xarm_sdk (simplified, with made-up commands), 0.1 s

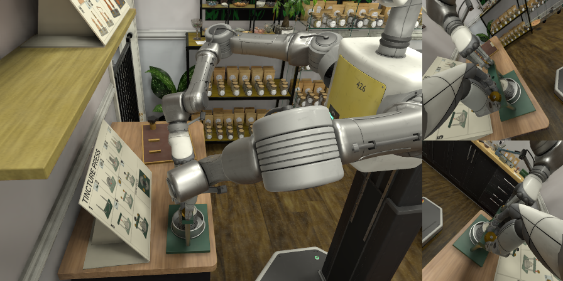R 554 -104 925, -1 0 -100, -4 100 0, 21, tips 15 31 134, 27 68 136, 7 69 135, -11 45 61. L 568 45 924, 1 0 -100, -7 100 0, 21, tips 15 -30 134, 27 -67 135, 8 -67 135, -11 -46 61. Base. Camera 611 691 1600, -14 -82 -56, -99 15 2
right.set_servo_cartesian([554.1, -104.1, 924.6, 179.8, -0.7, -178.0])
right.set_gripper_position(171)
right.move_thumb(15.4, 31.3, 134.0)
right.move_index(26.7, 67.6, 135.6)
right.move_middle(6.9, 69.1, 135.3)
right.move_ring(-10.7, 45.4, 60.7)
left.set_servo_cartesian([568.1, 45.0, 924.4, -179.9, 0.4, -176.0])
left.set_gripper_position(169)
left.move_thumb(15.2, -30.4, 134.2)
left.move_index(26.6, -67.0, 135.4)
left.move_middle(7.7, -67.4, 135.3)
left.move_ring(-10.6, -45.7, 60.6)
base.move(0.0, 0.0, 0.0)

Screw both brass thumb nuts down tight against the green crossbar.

right.set_servo_cartesian([554.8, -103.8, 924.8, 180.3, -0.4, -182.9])
right.set_gripper_position(51)
right.move_thumb(18.0, 59.0, 124.0)
right.move_index(23.1, 53.2, 130.6)
right.move_middle(6.3, 55.4, 129.6)
right.move_ring(-10.6, 46.1, 60.4)
left.set_servo_cartesian([567.8, 45.6, 925.3, -179.9, 0.3, -181.0])
left.set_gripper_position(47)
left.move_thumb(18.3, -59.1, 123.6)
left.move_index(23.7, -54.5, 130.4)
left.move_middle(6.5, -53.4, 129.1)
left.move_ring(-10.6, -47.1, 60.3)
base.move(0.2, -0.1, 0.0)
